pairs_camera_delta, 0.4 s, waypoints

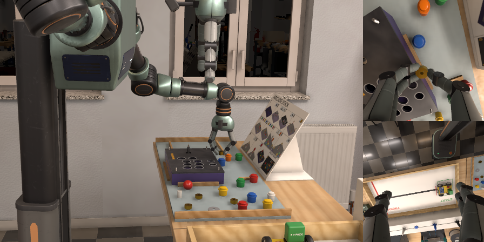R 50 -98 908, -3 97 23, 2 -23 97, 126, tips 0 -75 146, 12 74 147, -12 74 147. L 159 118 1924, -2 97 23, 93 10 -34, 12, tips 0 14 143, 12 -15 146, -12 -15 146. Base. Camera 649, 2 -97 -23

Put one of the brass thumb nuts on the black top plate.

R: position x=+1 y=+0 z=+0 rotation rx=+0.0 ry=+0.0 rz=-0.1 | L: position x=-40 y=-29 z=+75 rotation rx=+0.6 ry=-24.8 rz=-5.9 grip=-12 thumb thumb_x=+0 thumb_y=-29 thumb_z=-17 index index_x=+0 index_y=+25 index_z=-12 middle middle_x=+0 middle_y=+25 middle_z=-12 | base forward=+0 left=+0 turn_left=+0.0
